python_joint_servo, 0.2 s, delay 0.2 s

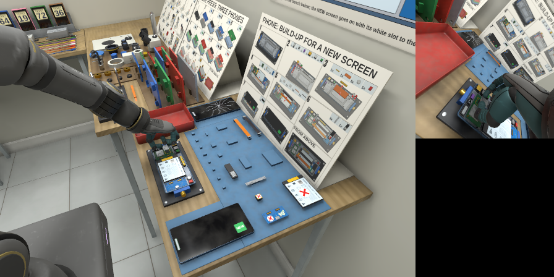R joints -58 19 -4 120 -57 35 104, 366 289 34, -1 -1 -100, 100 -6 -1, 4, tips 14 26 90, 15 50 92, 6 37 57. Torso joints 477. Base. Camera 302 -228 508, 26 70 -66, 92 -38 -5
arm.servo_j([-1.019, 0.324, -0.074, 2.087, -0.992, 0.617, 1.812])
arm.gripper.move(0.004)
arm.move_thumb(0.014, 0.026, 0.090)
arm.move_index(0.015, 0.050, 0.092)
arm.move_middle(0.006, 0.037, 0.057)
torso.move(0.477)
base.move(0.000, 0.000, 0.000)

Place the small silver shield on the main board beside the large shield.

arm.servo_j([-1.028, 0.357, -0.082, 2.080, -1.012, 0.611, 1.853])
arm.gripper.move(0.000)
arm.move_thumb(0.014, 0.030, 0.089)
arm.move_index(0.015, 0.047, 0.090)
arm.move_middle(0.006, 0.037, 0.056)
